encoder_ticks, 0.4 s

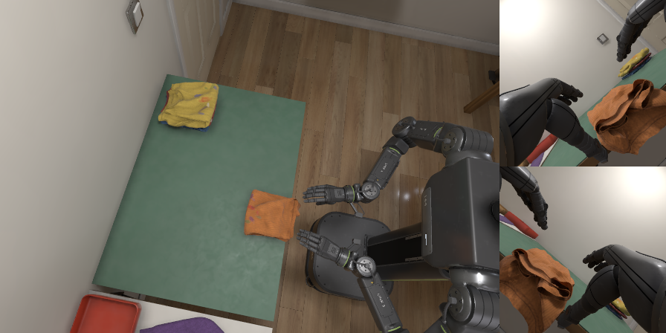R joints 2 39 -62 121 -67 -51 90, 405 -60 71, 72 19 -67, 65 17 74, 81, tips 13 -10 103, 18 89 104, 4 90 105, -11 90 102, -24 88 86. L joints -3 40 -55 122 -68 -46 90, 406 76 70, 71 -19 -67, -65 18 -74, 81, tips 13 11 103, 18 -88 105, 3 -90 106, -11 -90 102, -23 -87 86. Torso joints 736. Base. Camera 651 275 1155, 1 -36 -93, -98 -20 7
2068,2490,1348,3425,1281,1473,3076,81,13,-10,103,18,89,104,4,90,105,-11,90,102,-24,88,86,2008,2499,1424,3434,1276,1530,3074,81,13,11,103,18,-88,105,3,-90,106,-11,-90,102,-23,-87,86,736,0,0,2048

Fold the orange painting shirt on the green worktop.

2101,2483,1356,3429,1403,1472,2998,81,13,-11,103,18,89,104,4,90,105,-11,91,102,-24,88,86,2044,2494,1425,3437,1391,1526,2996,81,12,11,103,18,-89,105,3,-90,106,-11,-90,102,-23,-88,85,737,0,0,2048
